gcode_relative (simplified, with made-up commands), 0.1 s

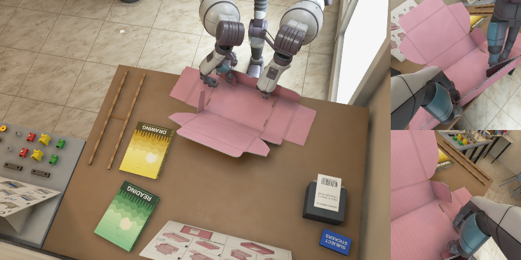R 652 50 842, -5 32 -95, 27 -91 -32, 40, tips 22 27 154, 29 88 155, 6 88 155. L 647 237 849, -25 3 -97, -94 24 25, 0, tips 23 -40 152, 31 -59 152, 6 -59 151. Base. Camera 1433 285 2087, -39 -20 -90, -28 96 -8

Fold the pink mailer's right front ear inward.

T1 G91 G1 X1.4 Y-5.0 Z18.5 A-0.6 B-3.2 C-0.5 S48.0
T1 M100 (thumb) -0.4 -3.8 0.0
T1 M100 (index) 0.5 3.5 0.0
T1 M100 (middle) 0.0 3.5 0.0
